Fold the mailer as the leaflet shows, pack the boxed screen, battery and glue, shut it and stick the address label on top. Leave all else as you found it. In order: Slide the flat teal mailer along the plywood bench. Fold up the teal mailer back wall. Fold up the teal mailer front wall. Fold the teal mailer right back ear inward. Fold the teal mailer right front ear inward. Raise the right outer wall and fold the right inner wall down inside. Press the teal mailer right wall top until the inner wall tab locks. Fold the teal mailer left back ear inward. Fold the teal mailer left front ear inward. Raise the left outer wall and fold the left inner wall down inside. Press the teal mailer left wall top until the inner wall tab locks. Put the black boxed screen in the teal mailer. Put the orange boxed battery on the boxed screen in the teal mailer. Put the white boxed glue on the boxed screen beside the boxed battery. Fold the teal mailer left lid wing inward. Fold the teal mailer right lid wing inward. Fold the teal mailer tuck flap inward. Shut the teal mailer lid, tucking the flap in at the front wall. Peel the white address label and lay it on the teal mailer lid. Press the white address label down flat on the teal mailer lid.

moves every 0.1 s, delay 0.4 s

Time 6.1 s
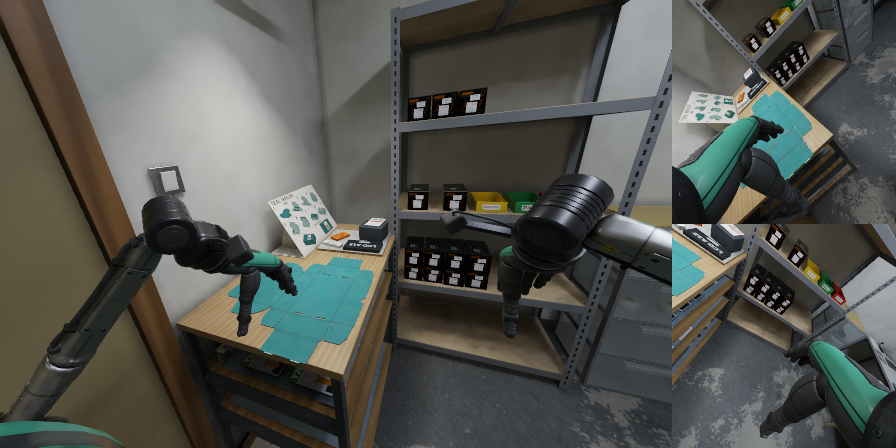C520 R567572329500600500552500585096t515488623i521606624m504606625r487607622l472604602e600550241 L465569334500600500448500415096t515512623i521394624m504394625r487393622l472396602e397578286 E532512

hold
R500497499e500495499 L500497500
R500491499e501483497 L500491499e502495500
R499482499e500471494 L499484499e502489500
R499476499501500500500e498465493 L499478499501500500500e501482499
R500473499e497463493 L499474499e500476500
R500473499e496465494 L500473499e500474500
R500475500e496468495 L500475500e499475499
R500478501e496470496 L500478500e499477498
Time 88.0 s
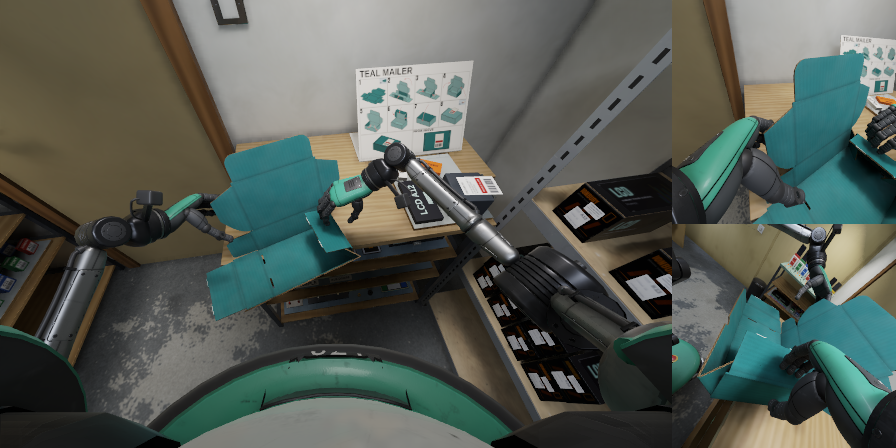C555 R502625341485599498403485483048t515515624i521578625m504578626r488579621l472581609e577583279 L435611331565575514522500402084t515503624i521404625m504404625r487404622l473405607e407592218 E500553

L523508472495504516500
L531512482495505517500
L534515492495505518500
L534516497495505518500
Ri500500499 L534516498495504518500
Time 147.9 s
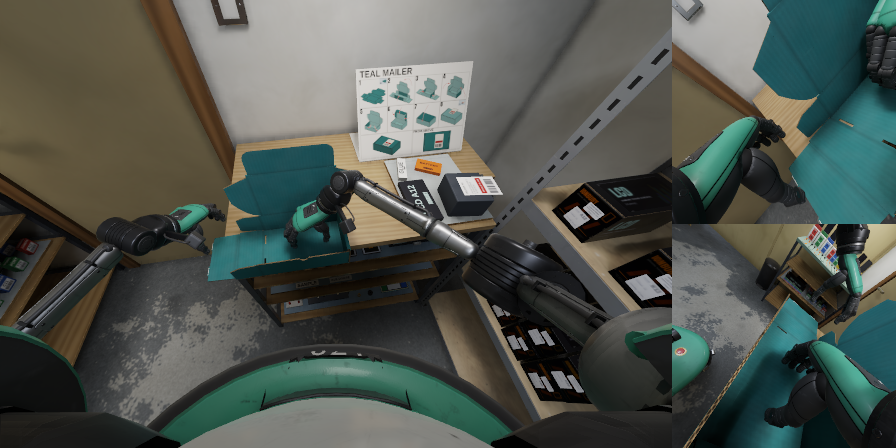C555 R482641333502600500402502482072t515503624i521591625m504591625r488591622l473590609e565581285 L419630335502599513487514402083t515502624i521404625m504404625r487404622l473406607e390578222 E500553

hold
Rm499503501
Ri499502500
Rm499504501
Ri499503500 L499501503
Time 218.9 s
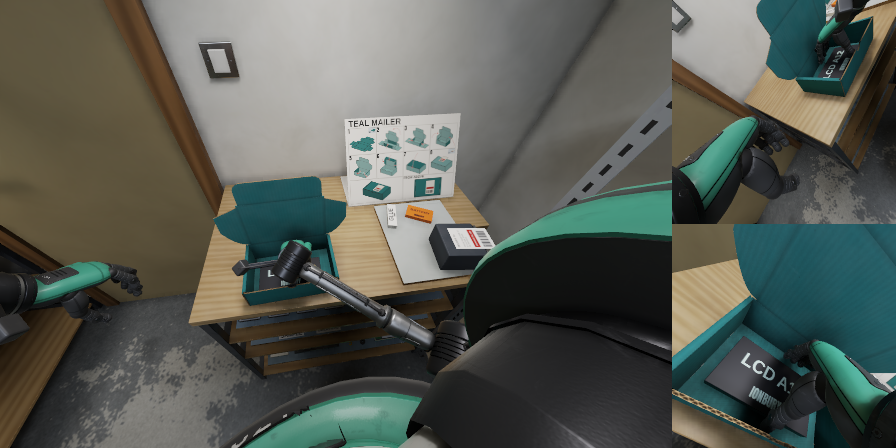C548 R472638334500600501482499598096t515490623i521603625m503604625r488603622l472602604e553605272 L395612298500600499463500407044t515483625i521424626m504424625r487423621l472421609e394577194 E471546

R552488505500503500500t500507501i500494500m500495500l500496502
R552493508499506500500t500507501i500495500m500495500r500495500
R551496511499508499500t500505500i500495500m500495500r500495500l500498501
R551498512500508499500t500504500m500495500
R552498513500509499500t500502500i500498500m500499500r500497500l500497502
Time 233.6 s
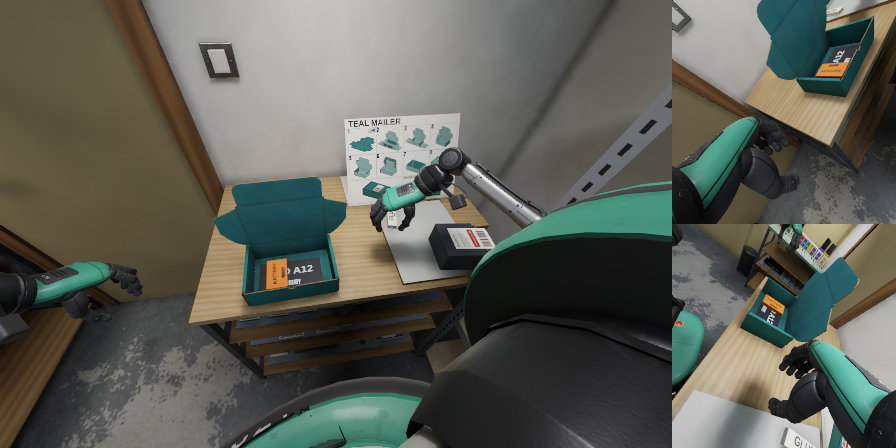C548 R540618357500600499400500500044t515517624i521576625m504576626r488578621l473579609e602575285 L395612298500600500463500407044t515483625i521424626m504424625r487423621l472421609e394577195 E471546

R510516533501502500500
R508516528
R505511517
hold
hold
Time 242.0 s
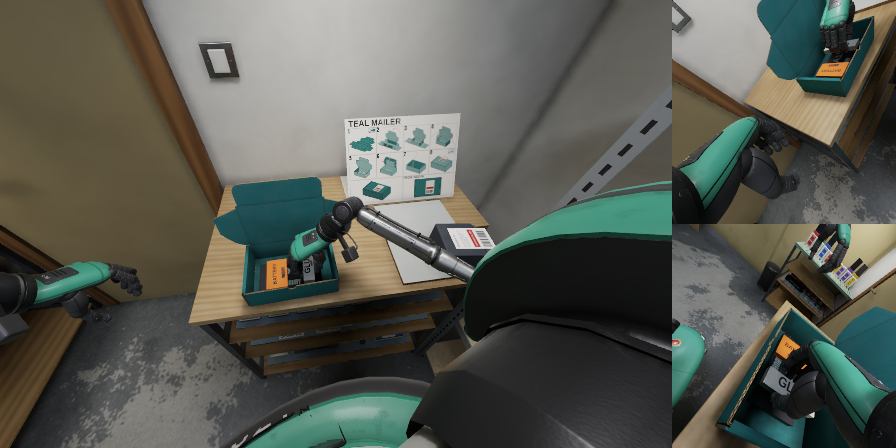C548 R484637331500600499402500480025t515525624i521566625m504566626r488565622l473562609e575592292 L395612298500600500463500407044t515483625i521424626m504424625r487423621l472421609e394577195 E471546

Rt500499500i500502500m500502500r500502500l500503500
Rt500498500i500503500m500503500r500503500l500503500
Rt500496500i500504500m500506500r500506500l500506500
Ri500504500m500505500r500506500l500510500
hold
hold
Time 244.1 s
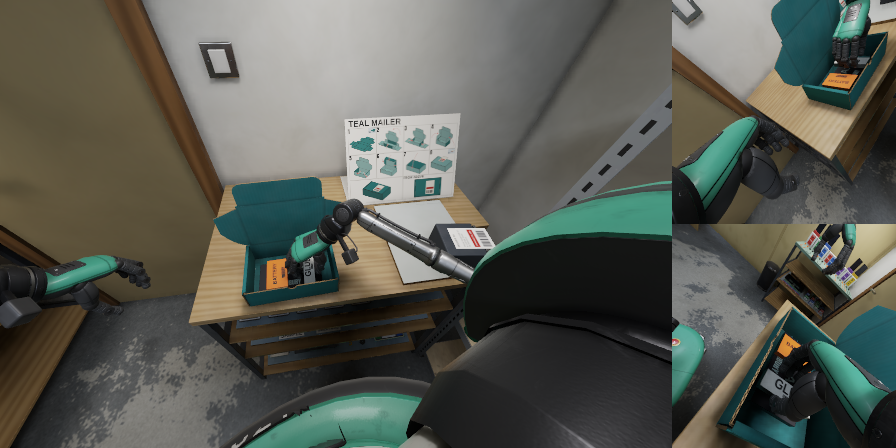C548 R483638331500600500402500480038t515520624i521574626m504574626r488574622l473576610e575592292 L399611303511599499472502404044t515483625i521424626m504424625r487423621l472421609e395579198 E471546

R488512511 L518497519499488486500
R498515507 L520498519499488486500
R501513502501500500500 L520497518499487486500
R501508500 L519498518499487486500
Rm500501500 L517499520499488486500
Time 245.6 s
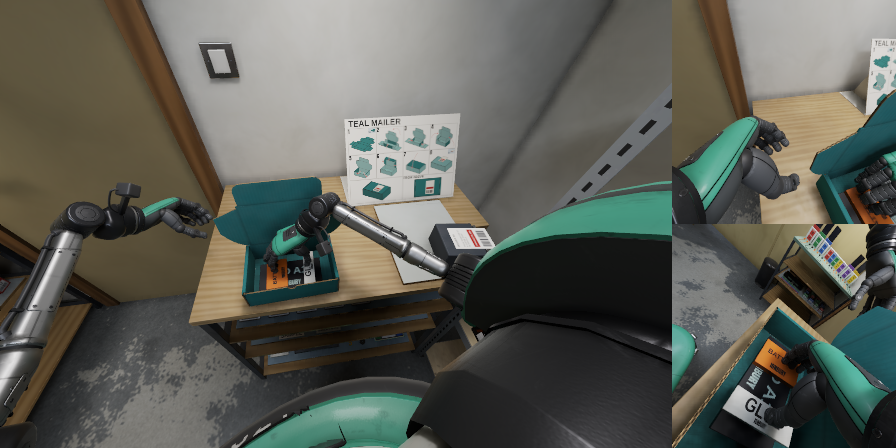C548 R471638336502600501402502480071t515503624i521590626m504590625r488590622l473591609e563593298 L418609352561578512519499402044t515483625i521424626m504424625r487423621l472421609e411584237 E471546

L513500495500503501500
Rm499501501 L506500484500506500500
R501506500499500500500 L504500478500509500500
Rt499502500 L507500477500511500500
L513499479500513499500t500501500
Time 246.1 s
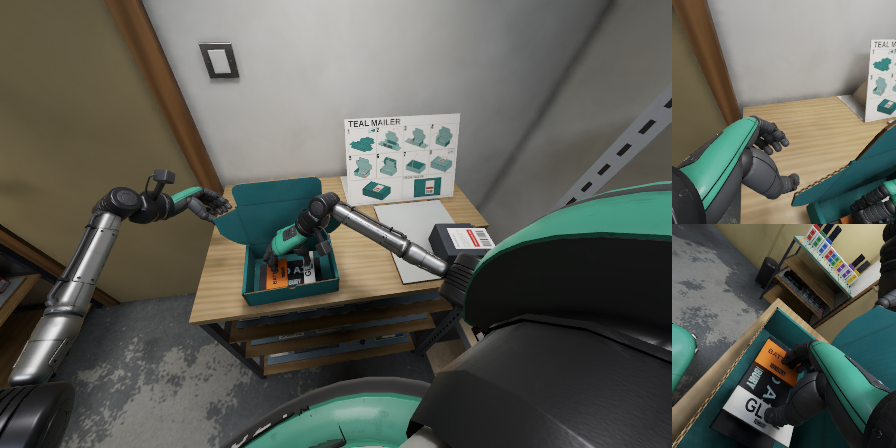C548 R471638336502600501402502480071t515504625i521590626m504590625r488590622l473591609e562593298 L429609360560579512519500402044t515483625i521424626m504424625r487423621l472421609e416580247 E471546

R502506500 L520500482499515499500t500502500
L527500487499516499500t501505500
Rt499503500 L531500493500516500500t502506501
L531500499500514500500t503507501
L529500505499511500500t503500501i500504500m500503500r500502500l500502500
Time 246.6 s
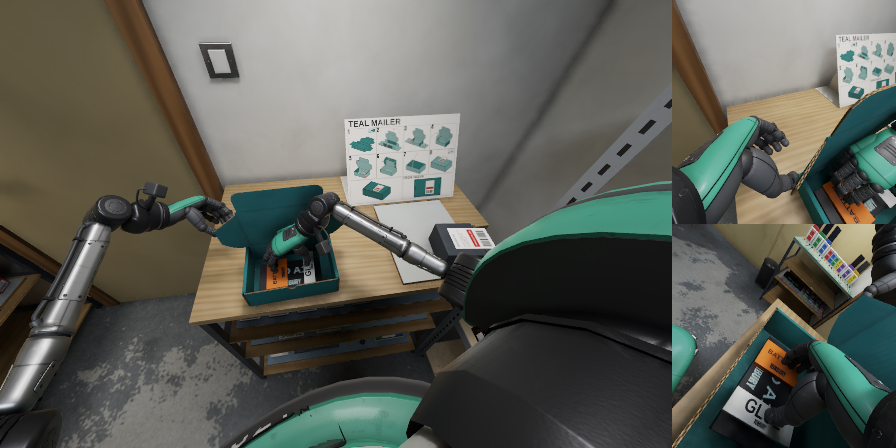C548 R471638336502600500402502480071t515503625i521590626m504589625r488590622l473591609e562593298 L434609348561579501500501400040t514479624i521424626m504424625r487423621l472421609e414584241 E471546

L522500508499507499500t503495500i500506500m500505500r500505500l500504500
L514500508500504499500t503499500m500505500
Rt500503500m500502500 L506500506i500506500m500505500r500505500l500504500
L501501505i500506500m500505500r500505500l500504500
L500501505i500506500m500505500l500504500
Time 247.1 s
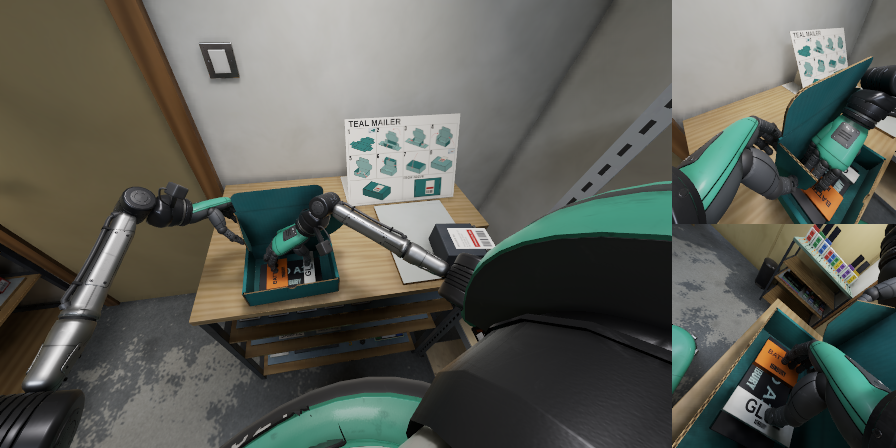C548 R471638336502600500402502480071t515503625i521590626m504590625r488590622l473591609e563593298 L448609345559579485475500403043t512483624i521426626m504425625r487423621l472422609e418583246 E471546

L500500504i499501500m500505500r500505500l500505500
Rt500503500 L499500504m500505500r500504500l500505500
Rm500501501 L499501504m500506500r500504500l500505500
L499501504m500506500r500505500l500506500
L499501504m500506500l500506500
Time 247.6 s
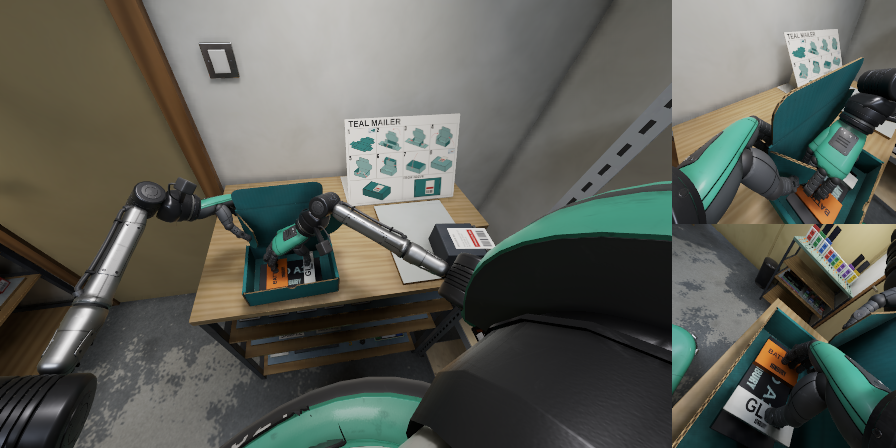C548 R471638336502600500402502480071t515504624i521590626m504590625r488590622l473591609e563593298 L451609348559579483473500404036t514485624i521434626m504433626r487431621l472428609e420580250 E471546

L500501504m500506500r500505500l500506500
L500500504m500506500r500505500l500506500
Lt500489499i500505499m500502499r500505500l500504500
Rm500500501 Lt501474495i500512497m500504497
Lt503462489i500518494m501507495
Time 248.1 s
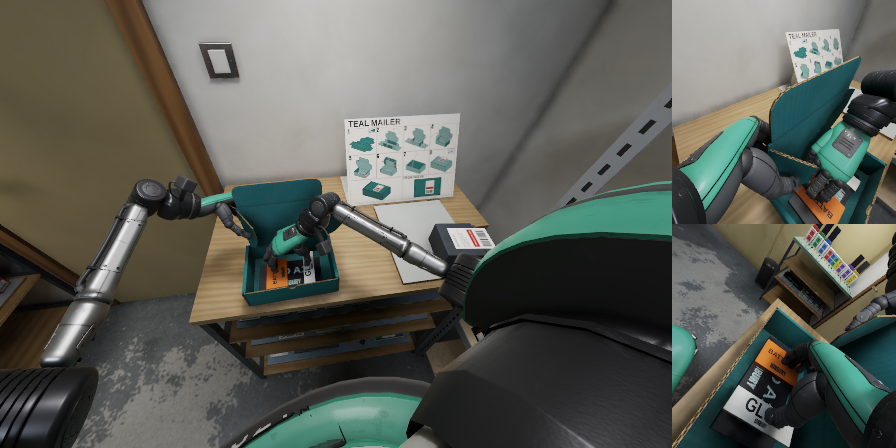C548 R471638336502600500402502480071t515504624i521590626m504590625r488590622l473591609e562593298 L450609349559579483473500404033t515485625i521433626m504441626r487438621l472437610e421579251 E471546

Rm499500501 Lt503466489i500517494m501510495
Lt502476491i499520493m501514494r500502500l500501500
Lt501486495i499516494r500505500l500505500
Lt500491497i499513496m500511496r500506500l500506500
Lt500487495i500514495m501511495
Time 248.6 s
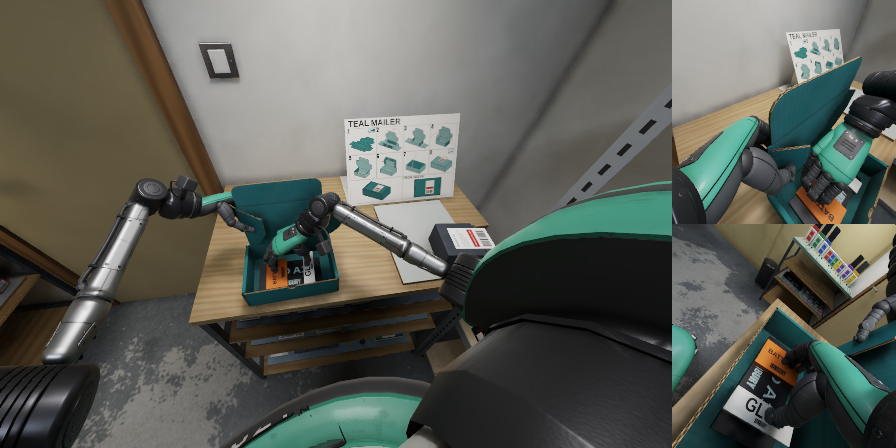C548 R471638336502600500402502480071t515504624i521590626m504590625r488590622l473591609e563593298 L450609350559579484473500404012t516469622i521439624m504444625r487443621l472442610e421579252 E471546

Lt500482493i499515494m501511495
Lt501478491i499516493m501511494
L499500500t500478491
Lt500475490i500517493m500515493r500504500l500503500
Rm500499500 Li500518493
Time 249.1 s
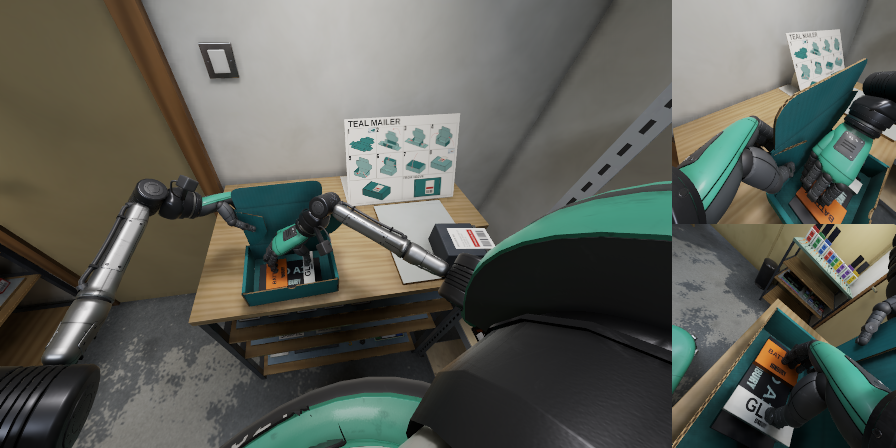C548 R471638336502600500402502480071t515504624i521590626m504590625r488590622l473591609e562593298 L450609350560579484473500404003t516465622i521444624m504449624r487449621l472447610e421579251 E471546

Lt501474490m501515493
Rt500502501 Lt500480493i500513494m500511494r500501500
L499501498t499492498i499504498m500503498r500499500l500499500
L500501497t499500500i499499500m500498500r500498500l500498500
L500501497t499501499i499498500m500497500r500497500l500497500
L500501497t499501499i499498500m500497500r500496500l500497500
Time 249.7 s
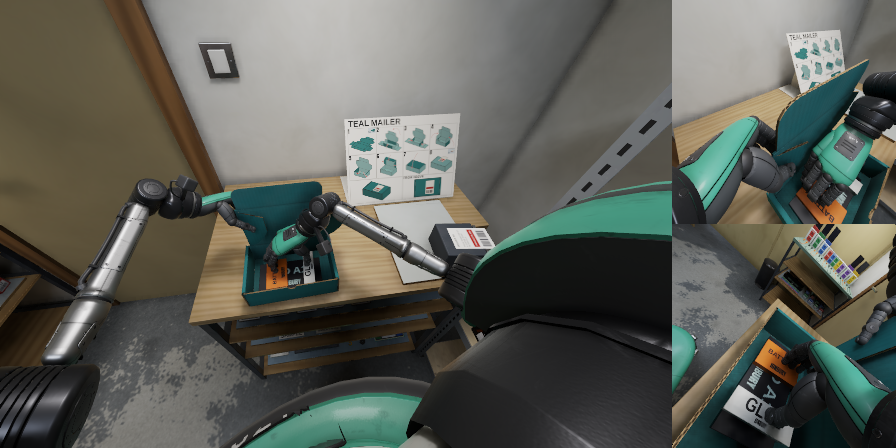C548 R471638336502600500402502480071t515504624i521590626m504590625r488590622l473591609e562593298 L450609350560579484474501404002t517467623i521447625m504451625r487453621l473451610e421579251 E471546

L500501497t499502499i499498499m500497499r500496500l500496500
L501501497t499504500i499495500m500492500r500492500l499493500
Rt500503500 L501501497t499510500i500487500m501485500r500485501l499487500
L500501496500499500500t498516500i501481499m501479499r500481501l500479500
L493502490500493500500t498517500i501479499m500481499r500480500l500483500
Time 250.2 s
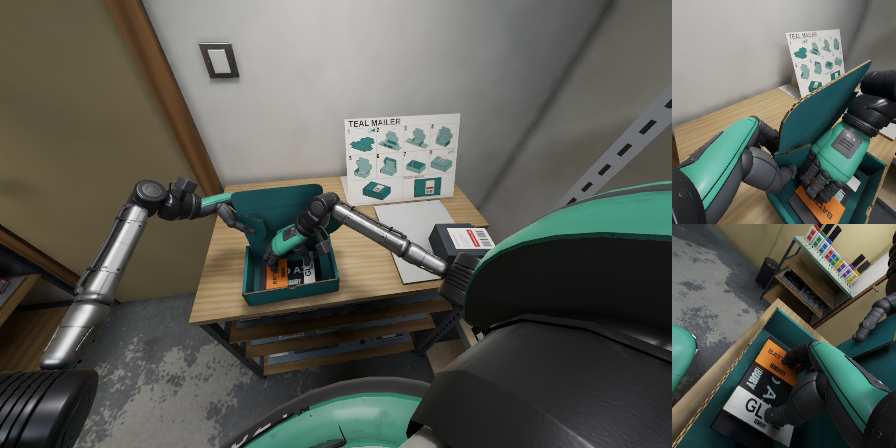C548 R471638336502600500402502480071t515504625i521590626m504590625r488590622l473591609e562592298 L450609349559579484474500404008t517469623i521444625m504448626r487451621l473449609e421580250 E471546

L483502483500486500500t499514500i501488500m499489500l500489500
Rt500503500 L473502482500484500500t500503501i500498501m499497501l500493499
L467500486500487500500t500495501i500504501
L469500488500491502500t501491501i500505501
R502503499 L475500487500495504500i500505500l500499500
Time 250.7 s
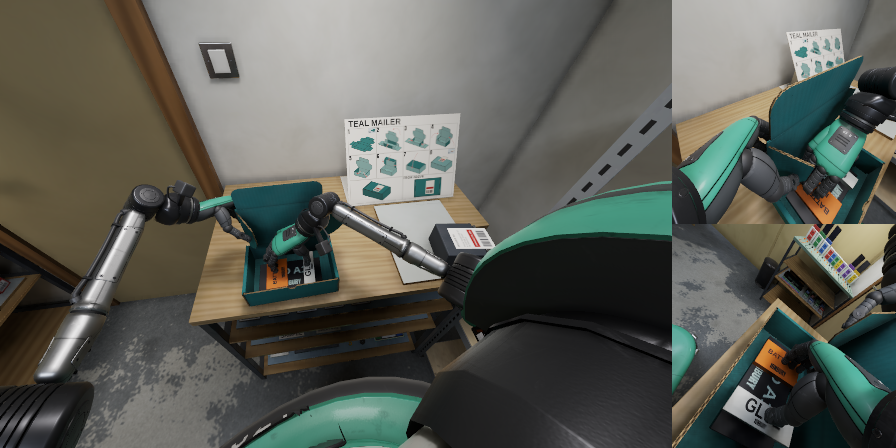C548 R471638336502600500402502480070t515504625i521590626m504590625r488590622l473591609e562592298 L449609346560579486478500403046t515486624i520424624m505426624r487430622l472428610e419583246 E471546

R506488495 L489500481501503507500i500502500
R510470491m500499501e512498499 L501499475502511511500e487499482
R513460491500502500500t500499500 L508499471503514513500
R517464491500505500500t500498500 L508498471502515513500i500499500
R524475495500511500500m500501500 L508499471502515512500
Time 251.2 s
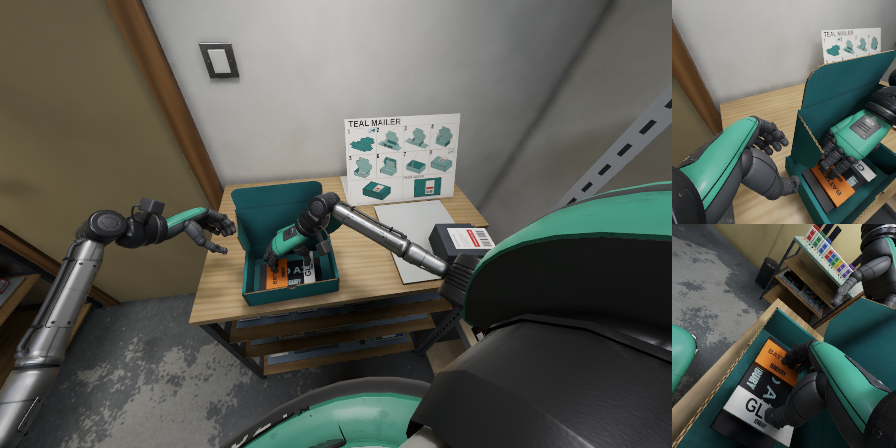C548 R471638336502600500402502480070t515504624i521590626m504590625r488590622l473591609e563592298 L435610338559581500499501400046t515484625i521423626m504423625r487423622l472421609e413589231 E471546

R530485499499517501500m500501499 L509499472502515512500
R533490502499519501500t500499500 L510500473502514512500
R534491502500519500500 L512501477502515511500
R534491501500519500500 L518503487503516510500
R534491501500519500500 L524505497503517508500
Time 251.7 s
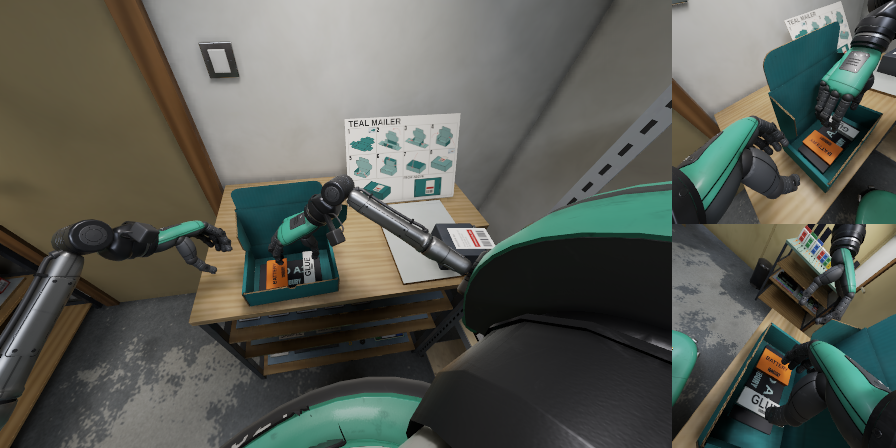C548 R478623332502600501401502485069t515505625i521590626m504589626r488590622l473591609e573590296 L436610325541591493478502402045t515483625i521424625m504423625r487423622l472421609e407588222 E471546

R533491501499519500500e526492476 L528506502503517507500
R531491502499519501500t500502500i500498500m500497500r500498500l500497501e521495475 L528506502504517507500
R523493504496517505500t500507500i500493500m500492500r500492500l500492501 L528505502504518507500
R515495505492514508500t500511500i500489500m500488500r500489500l500489500 L528506501504518507500
R510495506491512510500t500511500i500489500m500490500r500490500 L527506502504517507500
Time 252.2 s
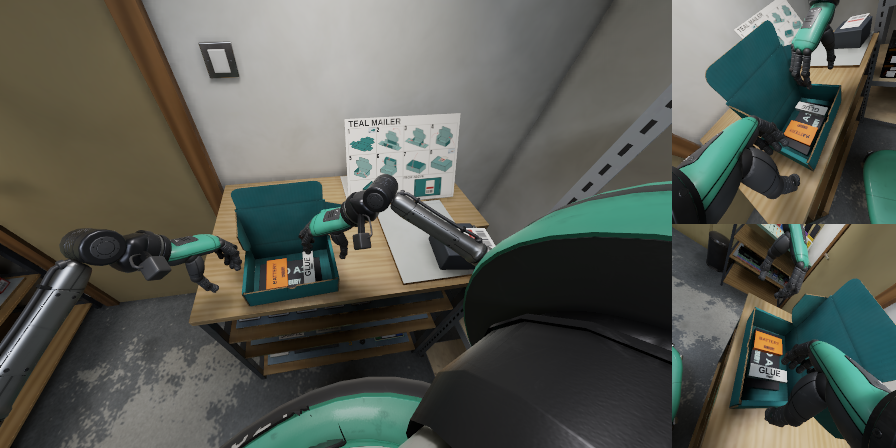C548 R497617333500600500403500524070t515504625i521590626m504590625r488590622l473591609e591586286 L444611314517598490449500414045t515483625i521423625m504423625r487423622l472421609e405587219 E471546

R510496507491512511500i500497500m500498500r500495500l499498498 L527507503504517507500
R510496507491513511500t500499500i500499500m500499500l499505499 L526507510502518506500
R511496506491513511500t500499500i500499500r500499500l499500500 L524509517499518505500
R511497506491513511500t501511498i500491499m500495499l500498500 L523510522498518505500
R511498506491513511500t500502500i500498500m500498500l500498500 L522511523498518505500t500503500i500498500m500497500r500497500l500498500
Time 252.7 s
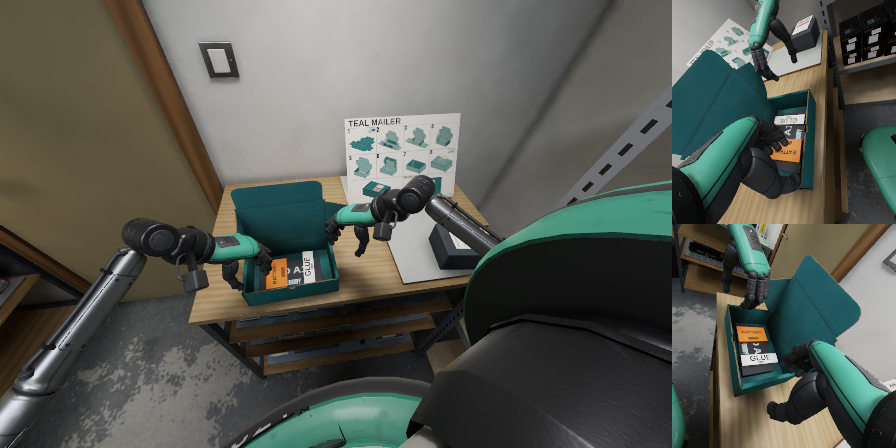C548 R508613334491599493413495549054t515512625i521581626m504581625r488581622l473580611e597586274 L457614315502600494427497432045t515483625i521423625m504423625r487423622l472421609e409587227 E471546

R511498505491513511500t501508499i500496499m500497500l500499500 L519516524498517504500t500508500i500492500m500492500r500492500l500494500
R511498504491512511500t500496500i500503500m500501500 L515521524499516503500t500508500i500492500m500491500r500492500l500492500
R511498504491512512500t500497500 L507525522500511502500t500506500m500494500
R511498504491513512500m500501500 L500527519501506501500
R511499504490513511500 L497524512
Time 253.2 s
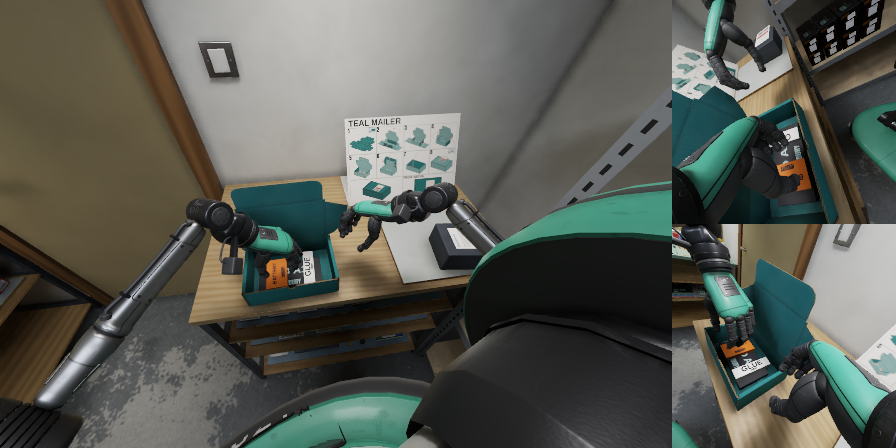C548 R513611337465592481431489572038t515521624i521573625m504576625r488577622l472579609e596589264 L470620323488599495408487463045t515483625i521423625m504423625r487422622l472420609e418583244 E471546

R510499503491513511500i500501500 L498517504
R511499503491513511500 L500509500
R511499503491513511500 L499506499500500500500
R511500503491512511500 Li500498500m500498500
R510501506491512510500 Li500497500m500497500
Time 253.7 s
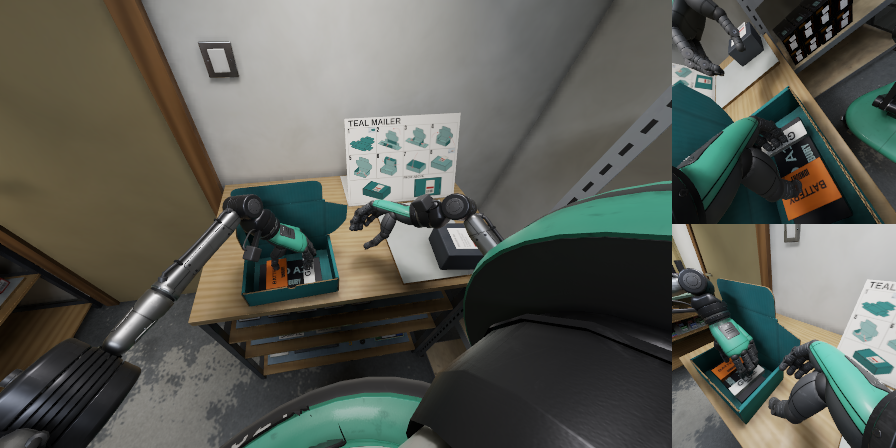C548 R518610339442578477453490587044t515518624i521576625m504577625r488577622l472579609e592592255 L474632334484599496403484480061t515491625i521415625m504415625r487415622l472412609e430579255 E471546

R502501521494508507500
R493501538497504504500 Li500496501
R488502550 Li501496501m500497501
R486503554 Li501496501m500497501
R485502555 Li501495501
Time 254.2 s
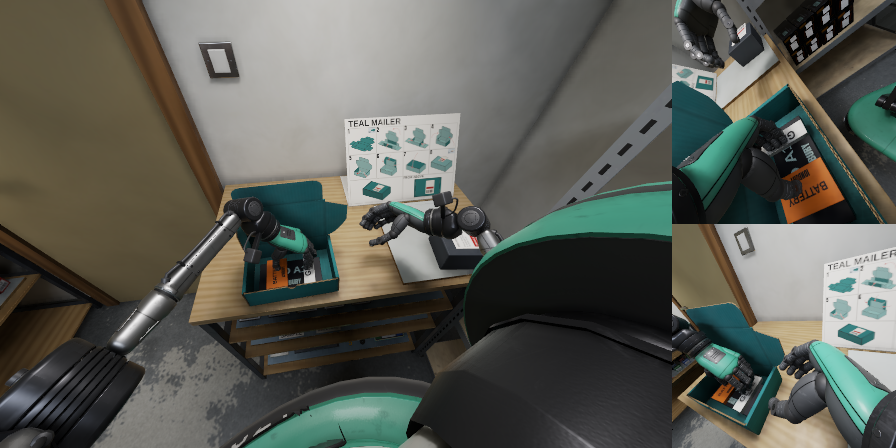C548 R523609342423561482476499597044t515517624i521577625m504577625r488577622l472579609e588595247 L474634335486599498403486480060t515492625i521417625m504416625r487415622l472412609e430579256 E471546

R484502551 Li500494500
R477501531 L498506498i500494500
R471501509
R471500498 Li500493500
R477500495
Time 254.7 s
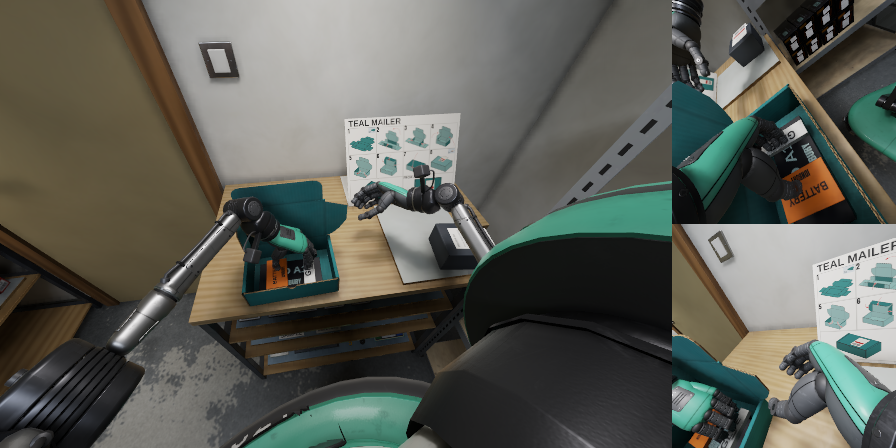C548 R517610366420557482479501598044t515517624i521577625m504577625r488577622l472579609e583597271 L474633335486599498403486480061t515492625i521417626m504414625r487415622l472412609e430579256 E471546

R489501490500498500500
R500502483500494500500
R505501479500491500500e506500489 Li500493499m500500501
R504502477500490500500
R497502475500489500500
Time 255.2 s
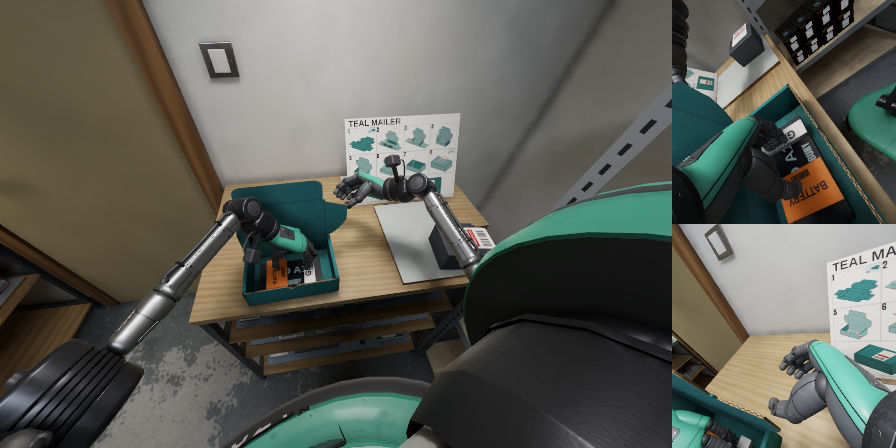C548 R504610373420558483479500598044t515517624i521577625m504577625r488577622l472579609e577597279 L474633335486599498403486480062t515492625i521416626m504413625r487415622l472412609e430579256 E471546

R490502475500488500500t500497500 Lm500500501
R482502478500488500500t500494501
R477501482499488500500t500492501
R473501487499490500500t500491501 Li500497500
R472500493500493500500t501500500i500498500m500498500r500496500l500497500 Li500498500
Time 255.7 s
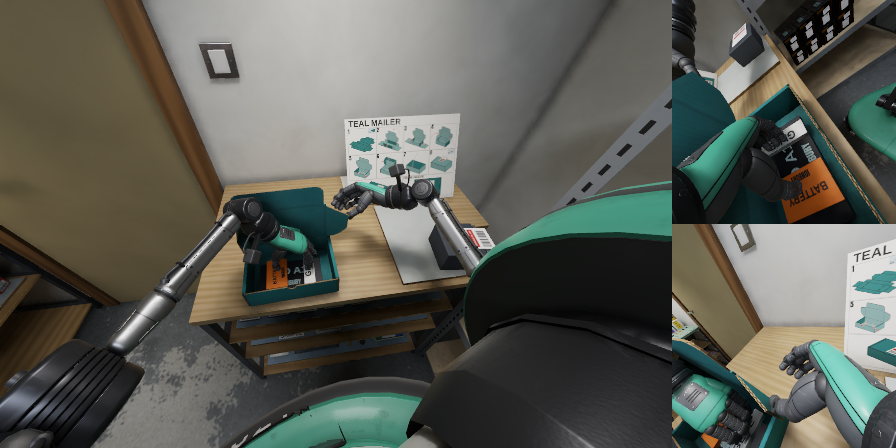C548 R504611361424558471465500594040t515522624i521577625m504577625r488577622l472579609e579598275 L474634335486599498403486480063t515492625i521413625m504414625r487415622l472412609e430579256 E471546

R477500498t501505500i500496500m500496500r500494500l500495500
R484500502t502501500i500496500m500496500l500495500 Li500499500
R492500504i500496500m500496500r500494499l500495500
R496500504i500501500m500496500r500494500l500495500
R498500503m500496500r500494500l500495500 Li500500501
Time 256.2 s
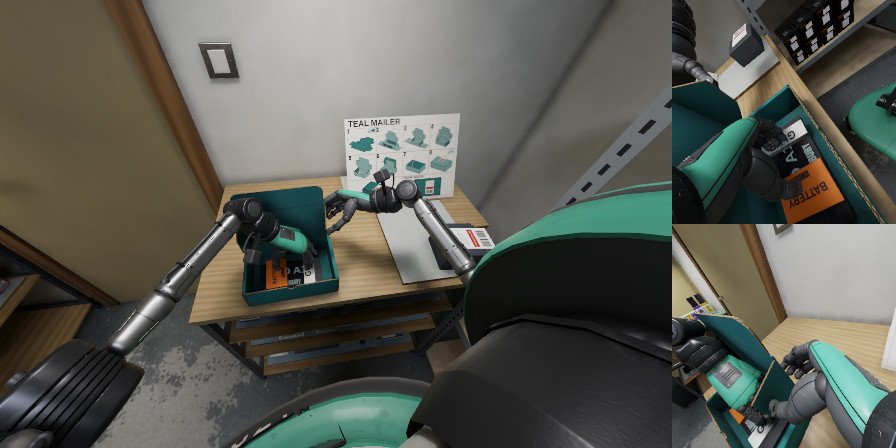C548 R493611352431558457448500585046t513515624i521576625m504577625r488577622l472579609e576598278 L474634335486599498403486480063t515492625i521412625m504415625r487415622l472412609e430580256 E471546

R499500503m500496500r500495500l500495500
R499501504m500496500r500494500l500495500 Li500500501
R498501504m500496500r500494500l500495500 Li500501500m500499500
R498501504m500496500r500495500l500495500
R499500504m500496500r500494500l500495500
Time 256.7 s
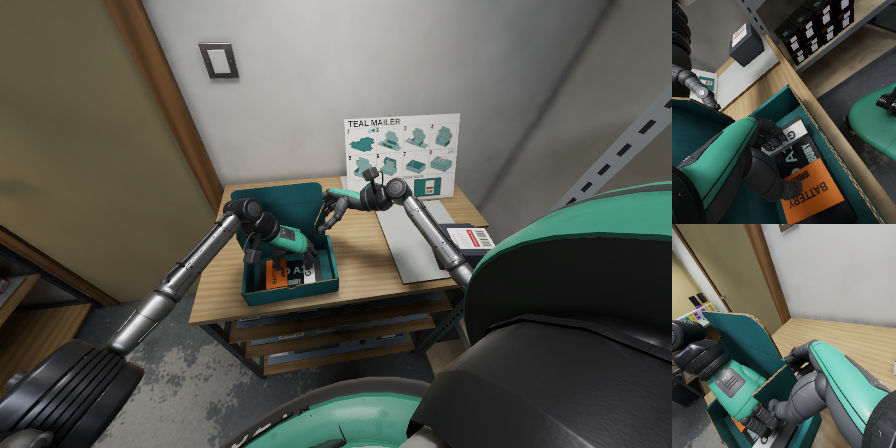C548 R488611353431558457447500585041t514515624i521574625m504570625r488567622l472570609e574598280 L474634335486599498403486480063t515492625i521413625m504415625r487415622l472412609e430580256 E471546

R499500503m500496500r500494500l500495500 Li501502500m500498500
R499501503m500495500r500499499l500495500
Rm500495500l501495500
Rt499505500m500501500r500506499l500499500 Li501503501
Rt500518497i500494499m500498498l500507500
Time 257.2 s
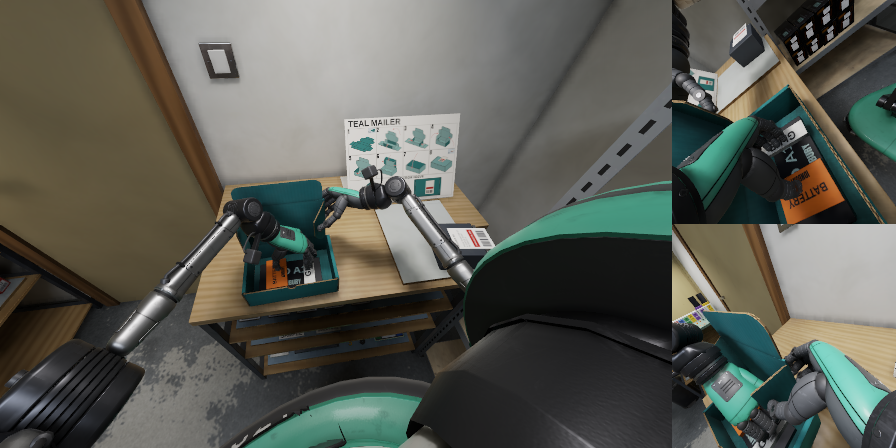C548 R488611355431558457447500585040t515514624i521574625m504564625r488560622l472563609e573598282 L474634335486599498403486480063t515492625i521413625m504415625r487415622l472412609e430580256 E471546

Rt502531493i500487497m500494496
R499500501t503537489i499483496m501489495r500499500 Li500503500
Rt503526492m501488495r500496499 Li500503500
Rt501519494i499487497m501483494l500497500 Li500504500
Ri500489497m501483494r500496499l500494500
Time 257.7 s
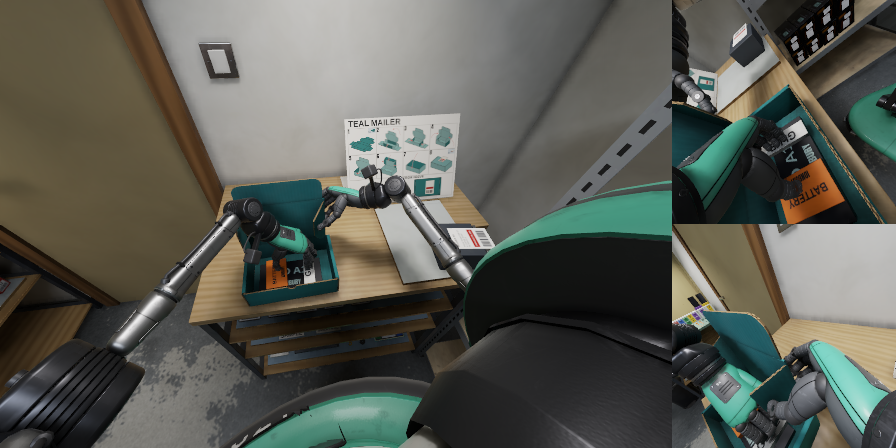C548 R488611355431558457447500585037t515516624i521573625m504563625r487562621l472559609e573598282 L474634335486599498403486480063t515492625i521413626m504414625r487415622l472412609e430579256 E471546

Rt500510497i500492498m500489497r500498500l500496500
Rt500504498i500499499m500497498r500501500l500501500
Rt500501498i500504500m499503498r500503500l500505500 Li500504500
Rt500500499i500504500m500504499r500504500l500506500 Lm501499500
Rt500499499i500504500m500503499r500504500l500505500 Li500505500
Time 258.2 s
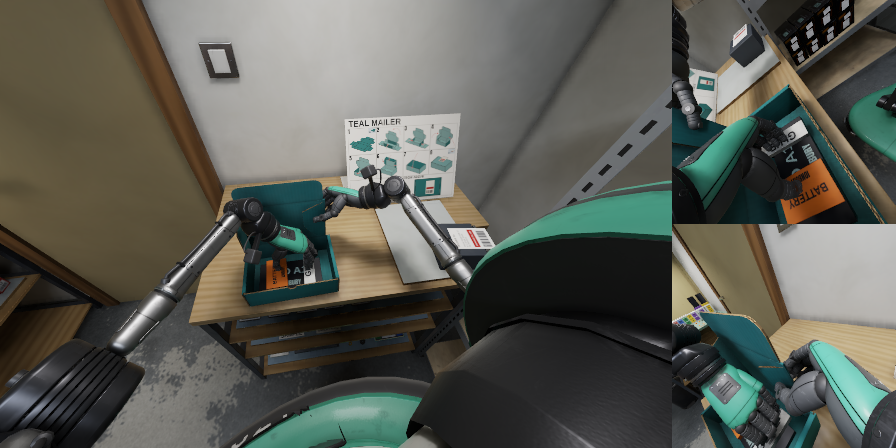C548 R488612355431558457447500585003t517540620i520560623m504558624r487559621l472564609e573598282 L475634335487599498403486480063t515492625i521413625m504414625r487415622l472412609e430579256 E471546

Rt500499499i500503500m500503500r500503501l500504500
Rt500495501i500507501m500507500r500508501l500508500
Rt499488503i500511502m500512501r500510501l500509500 Lm500499501
Rt498485504i501513503m500511501r500509500
Rt498484503i501506502m500506501
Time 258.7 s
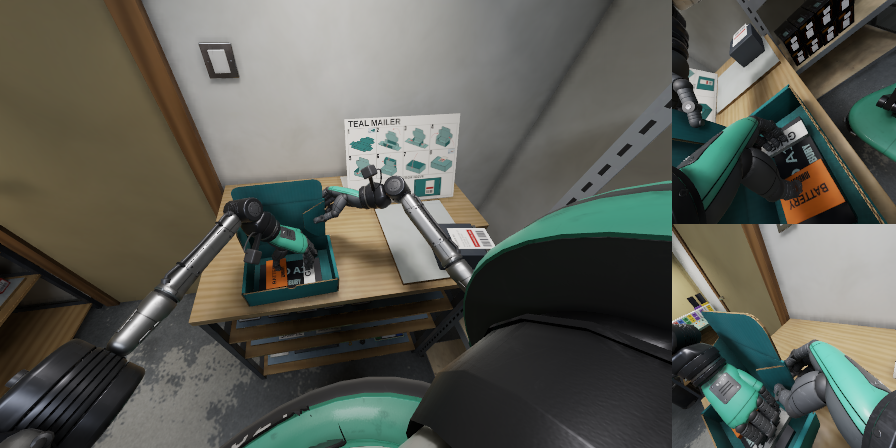C548 R488611355431558457447500585010t517537620i520564623m504561624r487562621l472566609e572598282 L475634335486599498403486480063t515492625i521414625m504414625r487415622l472412609e430580256 E471546

Rt499488501i501500500r500502500 Li500504501m499499501
Rt500492501i500496500r500501500
hold
R498500500t501499500 Li500502500
R497500501t501502500
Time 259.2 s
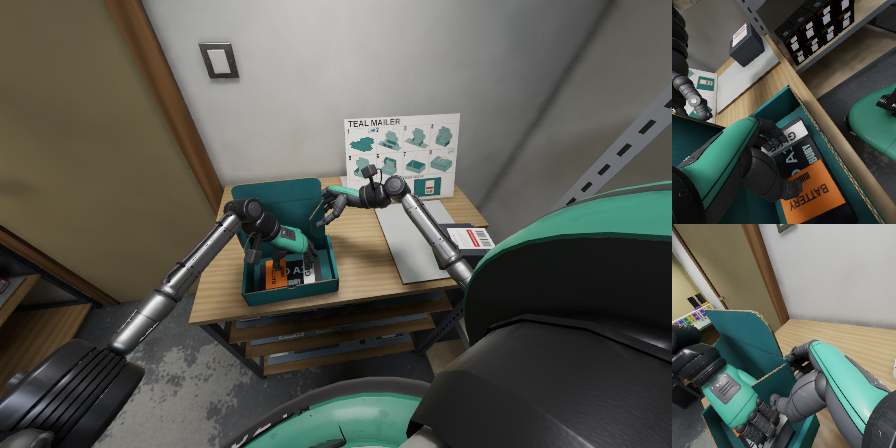C548 R488611355431558457447500585040t515520624i521577626m504574625r487573621l472576609e572598282 L475634335486599498403486480062t515492625i521416625m505414625r487415622l472412609e430580256 E471546

R495500501t501504500 Li500501500
R493501501t501500500i500496500m500497500r500498500l500497500
R493501501t501501500i500494500m500495500r500495500l500495500
R495500502i500494500m500495500
Ri500494500m500495500r500495500l500495500 Li501500500
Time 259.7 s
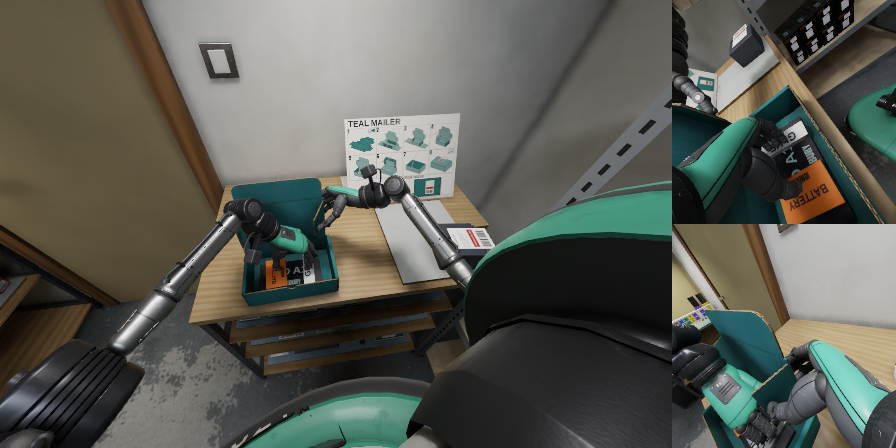C548 R487611355431558457447500585046t514513625i521574626m504574625r487574621l472576609e572598282 L475634335486599498403486480061t515492625i521416626m504415625r487415622l472412609e430580256 E471546

Ri500494500m500495500r500495500l500495500 Lm500499500
Ri500494500m500495500r500495500l500495500
Ri500494500m500495500r500495500l500495500 Li501500500
R499500500i500498500m500495500r500495500l500494500
Rm500495500r500495500l500494500 Li501500500
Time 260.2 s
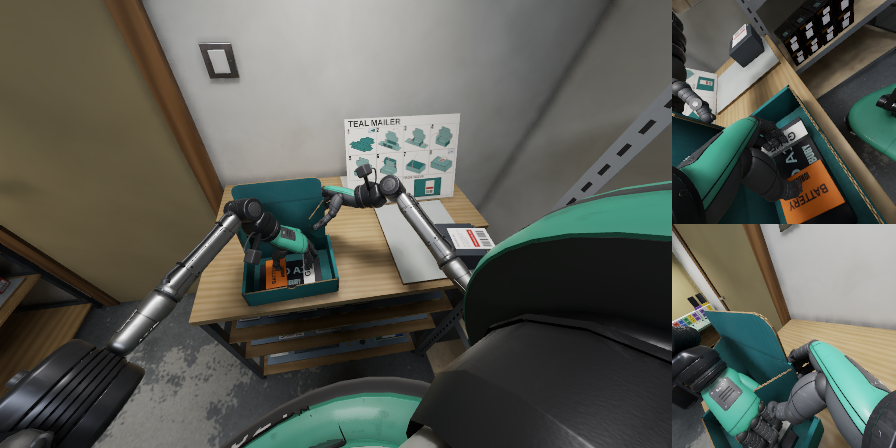C548 R485611356431558457447500585039t514513625i521567626m504568625r487569621l472571609e571598283 L475634335486599498403486480061t515492625i521416626m504414625r487415622l472412609e430580256 E471546

Ri500500499m500495500r500495500l500494500
Rm500495500r500495500l500494500 Li500499500m499500501
Rm500497500r500495500l500494500
Rt502519497i500492498m500497498l500497500
Rt503532493i499485495m500494496
